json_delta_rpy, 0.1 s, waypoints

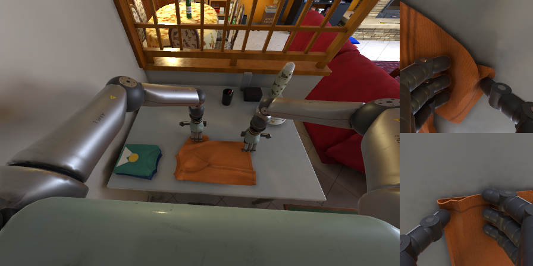R 524 -252 19, -1 0 -100, -100 0 1, 35, tips 0 -27 145, 23 26 147, 0 26 147, -23 26 147. L 582 45 19, 0 0 -100, 100 1 0, 33, tips 0 24 143, 23 -26 146, 0 -26 146, -23 -26 146. Base. Head 3 56. Camera 125 3 722, 56 3 -83, 5 -100 0

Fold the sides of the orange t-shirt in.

{"right": {"position": {"x": -1.2, "y": 0.2, "z": -3.1}, "rotation": {"roll": -0.1, "pitch": 0.0, "yaw": -0.1}, "grip": 0.14, "thumb": {"thumb_x": 0.0, "thumb_y": 14.6, "thumb_z": -5.0}, "index": {"index_x": 0.0, "index_y": -7.6, "index_z": -2.0}, "middle": {"middle_x": 0.0, "middle_y": -8.0, "middle_z": -2.1}, "ring": {"ring_x": 0.0, "ring_y": -7.6, "ring_z": -2.0}}, "left": {"position": {"x": -1.4, "y": 0.0, "z": -2.6}, "rotation": {"roll": 0.0, "pitch": -0.2, "yaw": 0.0}, "grip": 0.00, "thumb": {"thumb_x": 0.0, "thumb_y": -27.0, "thumb_z": -11.2}, "index": {"index_x": 0.0, "index_y": 16.4, "index_z": -4.1}, "middle": {"middle_x": 0.0, "middle_y": 15.8, "middle_z": -4.1}, "ring": {"ring_x": 0.0, "ring_y": 15.8, "ring_z": -4.1}}, "base": {"forward": -0.6, "left": 0.6, "turn_left": 0.0}, "head": {"pan": -0.2, "tilt": 0.0}}
